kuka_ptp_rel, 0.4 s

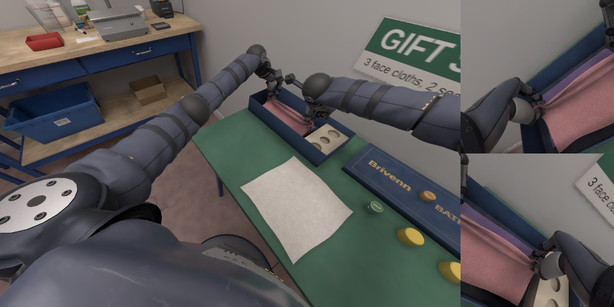R joints 98 13 -108 75 -120 80 -82, 671 -72 74, 5 -3 -100, 87 -49 6, 1, tips 15 34 124, 25 50 126, 6 50 125, -10 43 56, -22 42 51. L joints 74 9 -44 38 57 -62 -18, 775 108 70, 5 -4 -100, -83 55 -6, 2, tips 18 -37 125, 26 -54 126, 6 -54 124, -10 -43 56, -22 -42 50. Torso joints 594. Base. Camera 117 30 495, 53 24 -81, 41 -91 0

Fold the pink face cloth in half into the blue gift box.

R: PTP_REL {A1 -1.07, A2 -0.19, A3 -0.86, A4 -1.86, A5 -1.51, A6 -1.76, A7 -0.22}
R: GRIP(0.0)
L: PTP_REL {A1 1.49, A2 -3.23, A3 0.59, A4 -7.60, A5 0.65, A6 3.46, A7 -4.03}
L: GRIP(0.1)
L: SET_index({index_x 0.0, index_y 1.0, index_z -0.7})
